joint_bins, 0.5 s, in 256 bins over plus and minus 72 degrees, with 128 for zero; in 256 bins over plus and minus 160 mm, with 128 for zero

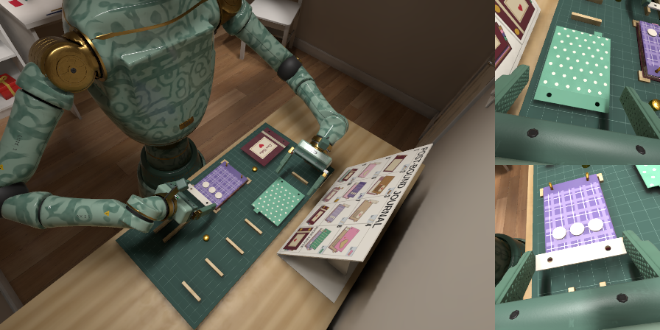R joints 22 56 -39 117 -100 64 -80, 361 -142 61, 0 81 -59, 100 0 1, 104. L joints 50 32 -48 75 -99 79 -96, 536 99 66, 1 -83 -55, -100 -1 0, 110. Torso joints 329. Base. Camera 693 -396 780, -34 49 -80, 74 66 9

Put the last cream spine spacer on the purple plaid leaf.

141 101 110 127 96 128 157 221 128 128 128 128 128 128 128 255 128 128 128 128
